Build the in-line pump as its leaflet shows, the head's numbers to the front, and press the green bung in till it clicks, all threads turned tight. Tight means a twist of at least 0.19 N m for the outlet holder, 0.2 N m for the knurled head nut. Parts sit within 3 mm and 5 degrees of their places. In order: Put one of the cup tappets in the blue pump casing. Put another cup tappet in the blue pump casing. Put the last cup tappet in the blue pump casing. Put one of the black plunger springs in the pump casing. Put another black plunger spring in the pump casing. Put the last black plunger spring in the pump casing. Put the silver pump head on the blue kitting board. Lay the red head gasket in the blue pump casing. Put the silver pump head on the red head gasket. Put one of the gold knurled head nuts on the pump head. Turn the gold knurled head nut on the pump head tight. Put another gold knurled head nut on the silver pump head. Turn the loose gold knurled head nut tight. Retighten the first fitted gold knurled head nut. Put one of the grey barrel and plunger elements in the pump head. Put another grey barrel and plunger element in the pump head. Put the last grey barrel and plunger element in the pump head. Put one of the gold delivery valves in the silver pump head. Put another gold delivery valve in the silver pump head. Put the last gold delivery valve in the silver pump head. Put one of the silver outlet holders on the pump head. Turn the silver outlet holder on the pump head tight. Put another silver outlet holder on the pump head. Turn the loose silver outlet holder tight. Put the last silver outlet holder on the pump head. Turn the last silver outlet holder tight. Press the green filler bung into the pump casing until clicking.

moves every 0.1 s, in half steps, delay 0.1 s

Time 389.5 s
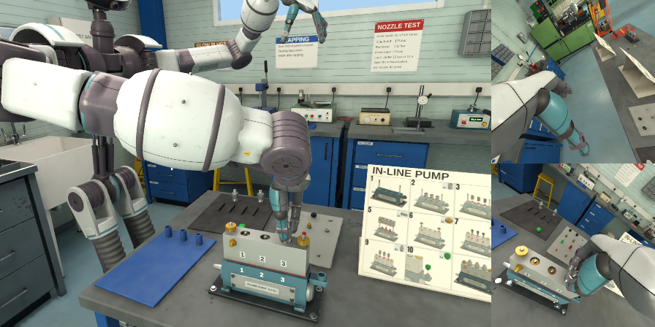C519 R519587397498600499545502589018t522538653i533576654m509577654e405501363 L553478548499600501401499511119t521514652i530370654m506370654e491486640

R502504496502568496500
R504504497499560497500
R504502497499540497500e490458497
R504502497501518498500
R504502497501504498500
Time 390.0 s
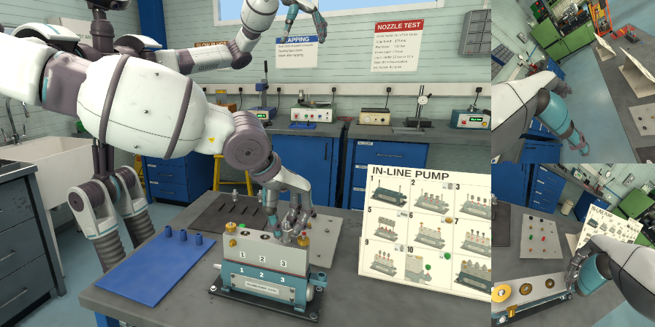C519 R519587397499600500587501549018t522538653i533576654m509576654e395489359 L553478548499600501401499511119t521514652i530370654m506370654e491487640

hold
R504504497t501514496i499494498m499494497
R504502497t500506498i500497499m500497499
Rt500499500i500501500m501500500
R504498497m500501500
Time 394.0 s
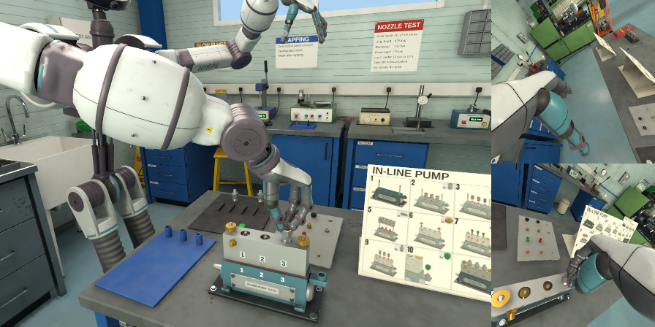C519 R519584397500600500590500544004t522544653i533570654m509567651e395485360 L553478548500600500401500511119t521514652i530370654m506370654e491486640

R501514498500540500500t500504499i500500501m500503502e505470507
R501514498500540500500t501508498i499498499m500501501e498500499
R499514497500542500500t502510497i499497499e490526493
R499516497500550500500t501509498e486552488
R501516498500558500500e488572487
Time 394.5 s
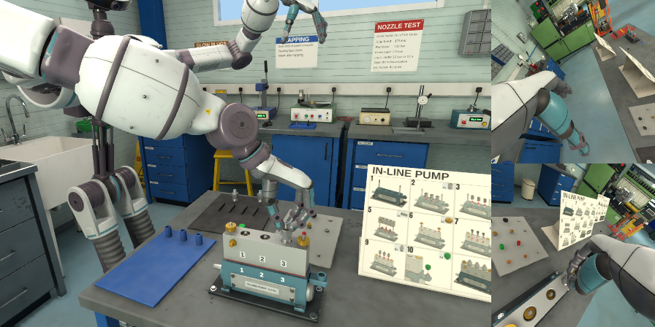C519 R519584397500600500600500502004t521544652i533570654m508567651e394483360 L553478548499600501401499511119t521514652i530370654m506370654e491486640

R501514498501564498500t501509498i500497499e496578491
R501514498500574500500t501508498i500498500e517562502
R501514498500586500500t501507499m500501502e546536514
R503514499500596500500t501505499i500499500e570518526
R503514499500602500500t501504499m500502502e588516535
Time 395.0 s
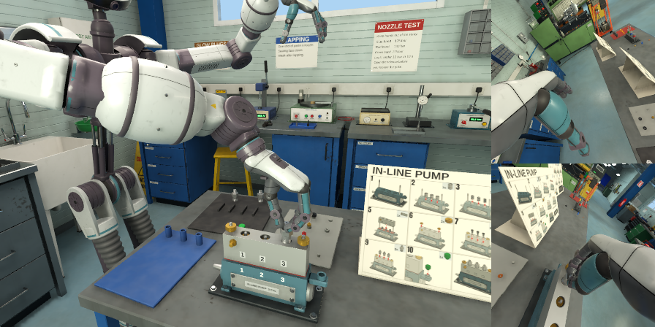C519 R519584397500600501579500438004t521544653i533569654m508567651e401495361 L553478548500600501401499511119t521514652i530370654m506370654e491486640

R504516497499606502500t501503499i500501500m501503502e596518544
R503516499498606504500t501502499e599514552
R503514499498604504500t501502499i500502500e596512558
R503514499499604502500t501502500m500504503e588520556
R503508499499582502500
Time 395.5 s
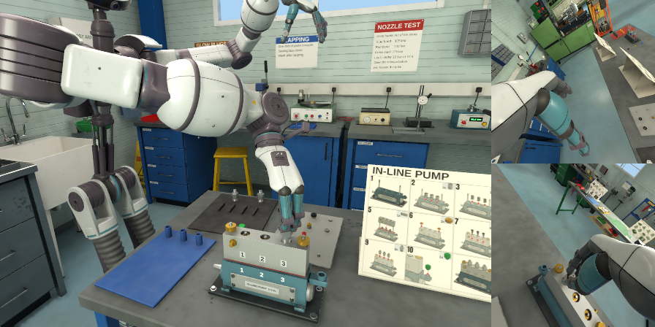C519 R519584397501600501504501400006t520543653i533570654m509568652e420497371 L553478548500600501401500511119t521514652i530370654m506370654e491486640

R503496499498542504500t502506499i500499500m500502502
R501492498499488502500
R499494497498438499500t501504499e460474473
R497498496498408499500t500502499
R496498498500396500500
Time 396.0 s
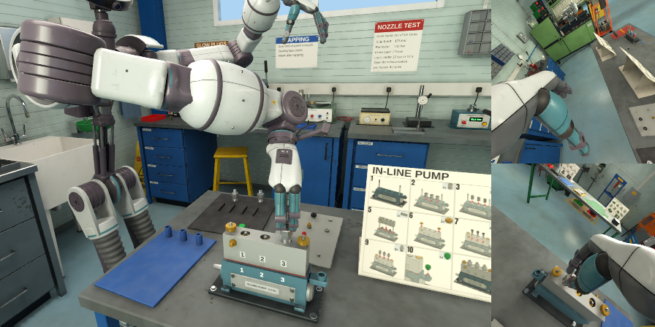C519 R520583397500600500488500401005t521544653i533570654m509570654e424498374 L554478548499600500401499511119t521514652i530370654m506370654e491486640

R496502498501394498500t500502499
R497504496501394498500m500500501
R498504495501398498500t499501500i500501501e403496458
R498502495503402499500t499500501i500502501m500502501
R500500496504408497500m500502500e429494473
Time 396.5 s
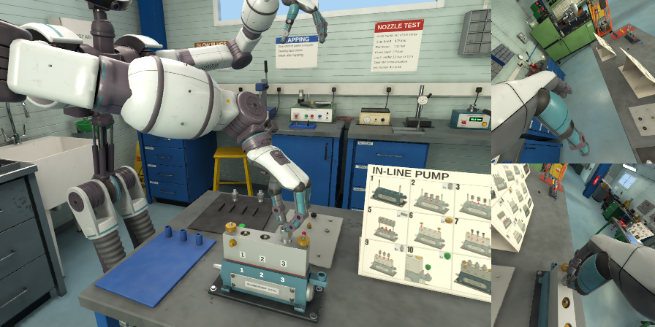C519 R519583397498600499580500440008t522543653i533571655m509570655e398494360 L553478548499600500401499511119t521514652i530370654m506370654e491486640

R499504497504422497500t499502500i500501500
R499502497504432497500t499502499
R502498496504436497500e478488495
R501500498503442499500
R501500498503448499500
